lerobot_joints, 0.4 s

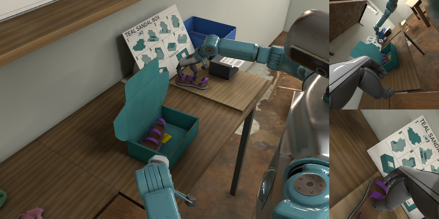R joints 56 58 -46 73 55 -56 6, 591 -500 49, 1 -17 -98, 100 1 1, 47, tips 15 12 124, 21 75 126, 4 73 126. L joints 75 76 -64 128 98 -52 -25, 409 212 172, 20 -8 -98, -32 93 -15, 40, tips 15 -19 125, 21 -74 126, 4 -74 125. Torso joints 339. Base. Camera 163 681 853, 33 -71 -62, -91 -42 -1
{"right_j1.pos": 56.5, "right_j2.pos": 58.5, "right_j3.pos": -46.3, "right_j4.pos": 72.8, "right_j5.pos": 55.2, "right_j6.pos": -55.7, "right_j7.pos": 6.2, "right_grip.pos": 49, "right_thumb_x.pos": 14.9, "right_thumb_y.pos": 12.3, "right_thumb_z.pos": 124.4, "right_index_x.pos": 20.6, "right_index_y.pos": 75.2, "right_index_z.pos": 126.0, "right_middle_x.pos": 4.3, "right_middle_y.pos": 73.0, "right_middle_z.pos": 125.8, "left_j1.pos": 74.7, "left_j2.pos": 75.9, "left_j3.pos": -63.9, "left_j4.pos": 128.1, "left_j5.pos": 97.9, "left_j6.pos": -51.8, "left_j7.pos": -24.9, "left_grip.pos": 42, "left_thumb_x.pos": 14.9, "left_thumb_y.pos": -19.1, "left_thumb_z.pos": 124.7, "left_index_x.pos": 20.6, "left_index_y.pos": -74.3, "left_index_z.pos": 125.6, "left_middle_x.pos": 4.1, "left_middle_y.pos": -74.4, "left_middle_z.pos": 124.7, "t1.pos": 338.8, "forward.pos": 0.0, "left.pos": 0.0, "turn_left.pos": 0.0}

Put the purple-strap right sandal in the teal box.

{"right_j1.pos": 56.7, "right_j2.pos": 58.2, "right_j3.pos": -46.5, "right_j4.pos": 72.3, "right_j5.pos": 55.3, "right_j6.pos": -56.2, "right_j7.pos": 5.8, "right_grip.pos": 26, "right_thumb_x.pos": 16.0, "right_thumb_y.pos": 30.5, "right_thumb_z.pos": 122.3, "right_index_x.pos": 21.1, "right_index_y.pos": 67.7, "right_index_z.pos": 124.1, "right_middle_x.pos": 4.3, "right_middle_y.pos": 66.7, "right_middle_z.pos": 123.7, "left_j1.pos": 74.7, "left_j2.pos": 75.8, "left_j3.pos": -63.9, "left_j4.pos": 128.0, "left_j5.pos": 97.9, "left_j6.pos": -51.9, "left_j7.pos": -24.9, "left_grip.pos": 42, "left_thumb_x.pos": 14.9, "left_thumb_y.pos": -19.1, "left_thumb_z.pos": 124.8, "left_index_x.pos": 20.5, "left_index_y.pos": -74.7, "left_index_z.pos": 124.7, "left_middle_x.pos": 4.1, "left_middle_y.pos": -74.3, "left_middle_z.pos": 124.6, "t1.pos": 338.7, "forward.pos": 0.0, "left.pos": 0.0, "turn_left.pos": 0.0}
